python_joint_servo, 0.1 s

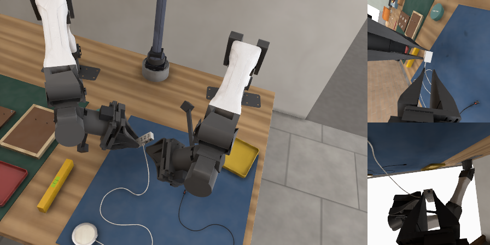R joints 24 30 85 39 23 -63, 419 17 968, -22 91 -35, -97 -24 -1, 19. L joints 13 40 65 67 40 26, 442 68 978, -9 -77 -64, -22 64 -74, 19. Camera 895 133 1621, -66 0 -75, -12 99 11
right.servo_j([0.423, 0.520, 1.488, 0.681, 0.399, -1.096])
right.gripper.move(0.019)
left.servo_j([0.220, 0.698, 1.142, 1.176, 0.698, 0.460])
left.gripper.move(0.019)

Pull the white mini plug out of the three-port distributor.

right.gripper.move(0.009)
left.servo_j([0.236, 0.641, 1.244, 1.068, 0.675, 0.496])
